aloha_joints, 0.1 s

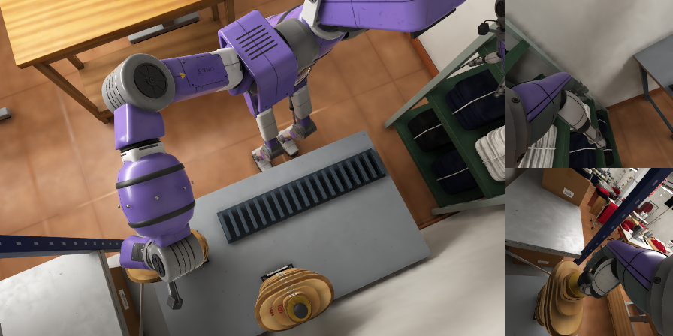R joints 23 129 -27 91 97 -87 118, 275 -634 431, 0 -1 -100, -61 -79 0, 23, tips 15 27 124, 23 66 125, 6 65 125, -11 43 56. L joints 91 109 -74 125 81 -50 22, 366 428 323, 0 0 -100, -100 0 0, 96, tips 15 12 123, 21 -106 124, 4 -106 125, -13 -107 122. Torso joints 480. Base. Camera 383 -423 1187, -20 13 -97, 55 83 0
[1.590, 1.905, -1.295, 2.180, 1.414, -0.870, 0.378, 1.00, 0.015, 0.012, 0.123, 0.021, -0.106, 0.124, 0.004, -0.106, 0.125, -0.013, -0.107, 0.122, 0.395, 2.258, -0.463, 1.595, 1.691, -1.525, 2.059, 0.24, 0.015, 0.027, 0.124, 0.023, 0.066, 0.125, 0.006, 0.065, 0.125, -0.011, 0.043, 0.056, 0.480, 0.000, 0.000, 0.000]

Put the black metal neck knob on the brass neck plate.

[1.590, 1.907, -1.296, 2.182, 1.415, -0.869, 0.377, 1.00, 0.015, 0.012, 0.123, 0.021, -0.106, 0.124, 0.004, -0.106, 0.125, -0.013, -0.107, 0.122, 0.403, 2.258, -0.470, 1.599, 1.689, -1.524, 2.058, 0.09, 0.016, 0.041, 0.120, 0.023, 0.060, 0.123, 0.006, 0.059, 0.123, -0.010, 0.042, 0.056, 0.480, 0.000, 0.000, 0.000]
